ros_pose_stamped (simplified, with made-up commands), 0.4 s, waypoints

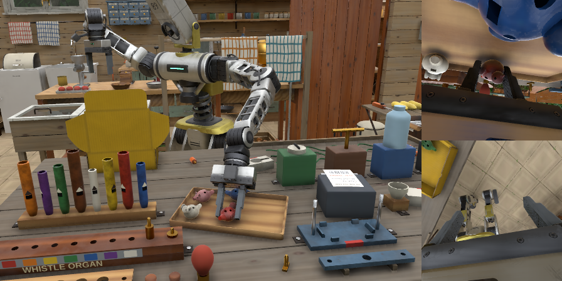R 345 -209 315, 0 0 -100, 0 -100 0, 110. L 606 573 24, 63 22 -74, -29 96 4, 39. Base. Camera 1270 1005 469, -77 -56 -30, -58 81 -2
right_pose: {position: {x: 0.3451, y: -0.2091, z: 0.3153}, orientation: {x: 1.000, y: 0.000, z: 0.000, w: 0.000}}
right_gripper: {position: 0.1100}
left_pose: {position: {x: 0.6060, y: 0.5733, z: 0.0244}, orientation: {x: -0.130, y: 0.924, z: 0.069, w: 0.353}}
left_gripper: {position: 0.0388}
base: {forward: 0.0000, left: 0.0000, turn_left: 0.000}

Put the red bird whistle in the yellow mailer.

right_pose: {position: {x: 0.3451, y: -0.2093, z: 0.3153}, orientation: {x: 1.000, y: 0.000, z: 0.000, w: 0.000}}
left_pose: {position: {x: 0.6060, y: 0.5733, z: 0.0334}, orientation: {x: -0.130, y: 0.924, z: 0.069, w: 0.352}}
left_gripper: {position: 0.0301}
